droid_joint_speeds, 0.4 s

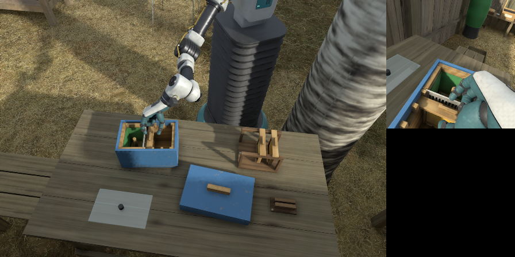R joints 25 45 72 -1 -83 104, 462 -688 155, 38 -18 -91, -34 -94 4, 21, tips 15 25 124, 14 78 125, 7 43 74, -10 40 66, -21 40 59. Torso joints 363. Base. Camera 1120 -771 1037, -56 22 -80, 35 93 1

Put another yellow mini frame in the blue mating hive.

[-0.16, -0.20, 0.52, -0.33, 0.15, -0.66, 0.81, 0.000, 0.000, 0.000, 0.003, -0.025, 0.003, 0.000, 0.000, 0.000, 0.000, 0.000, 0.000, 0.000, 0.000, 0.000, 0.000, 0.000, 0.000, 0.000]
